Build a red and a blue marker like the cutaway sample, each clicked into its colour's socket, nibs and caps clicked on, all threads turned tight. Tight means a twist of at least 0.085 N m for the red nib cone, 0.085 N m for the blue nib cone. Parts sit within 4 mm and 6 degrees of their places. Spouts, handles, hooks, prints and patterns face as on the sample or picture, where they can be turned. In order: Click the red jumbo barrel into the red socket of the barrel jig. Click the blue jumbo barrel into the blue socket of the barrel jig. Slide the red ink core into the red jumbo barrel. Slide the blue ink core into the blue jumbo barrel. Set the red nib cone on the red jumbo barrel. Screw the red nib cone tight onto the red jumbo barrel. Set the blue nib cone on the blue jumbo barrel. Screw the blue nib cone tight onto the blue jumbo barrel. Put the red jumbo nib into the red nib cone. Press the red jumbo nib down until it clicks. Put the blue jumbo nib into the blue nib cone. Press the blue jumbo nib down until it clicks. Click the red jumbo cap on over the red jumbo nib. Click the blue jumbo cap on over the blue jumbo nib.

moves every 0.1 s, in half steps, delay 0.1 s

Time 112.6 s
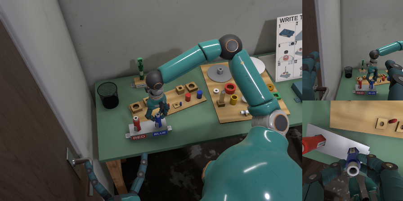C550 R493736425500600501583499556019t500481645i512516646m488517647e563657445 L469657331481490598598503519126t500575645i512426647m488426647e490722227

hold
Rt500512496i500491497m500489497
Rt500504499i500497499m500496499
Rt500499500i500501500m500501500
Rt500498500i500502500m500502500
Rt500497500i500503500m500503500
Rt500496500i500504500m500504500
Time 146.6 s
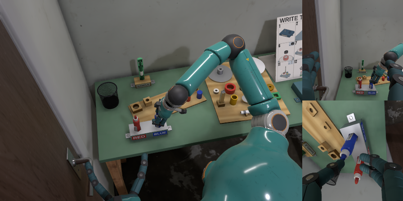C550 R494726419466589530488527405029t500476645i512522647m488521647e567663453 L469657330481490598598503519126t500575645i512426647m488426647e490722227

R501506504t500504501
R501494504
R500484502
R500486500
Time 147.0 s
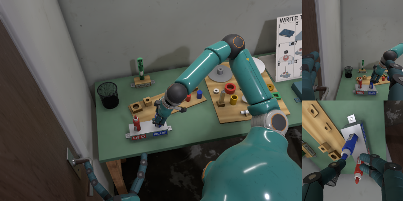C550 R494725420468591528489526404026t500479646i512522647m488521647e568663453 L469657331481490598598503519126t500575645i512426647m488426647e490722227

Rt500499499
Rt500498499
hold
R500498500t500496500i500503500m500503500
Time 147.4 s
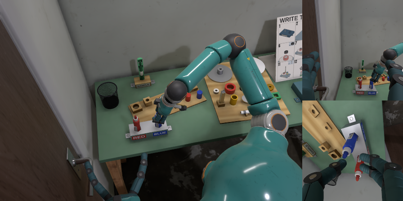C550 R494723419468591527489525404026t500479646i512522647m488521647e569663453 L469657331481490598598503519126t500575645i512426647m488426647e490722227

R500488500t500493500i500506500m500507500
R501478504e508488493
R514476519498504502500e529490506
R529484539495508505500t500498500e550502523
